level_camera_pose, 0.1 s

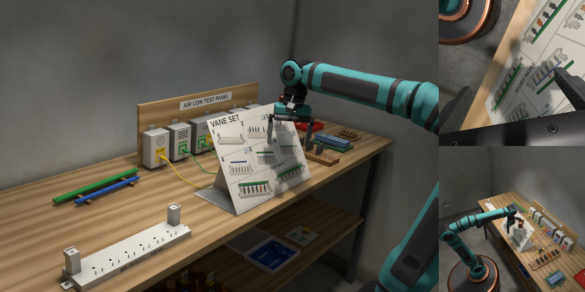R 251 459 1266, -1 100 -1, -100 -1 4, 110. Base. Camera 649, 2 36 93, 100 -6 0
R563615567499600499400499504110 B500500500

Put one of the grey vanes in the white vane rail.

R576618582500600500402500519110
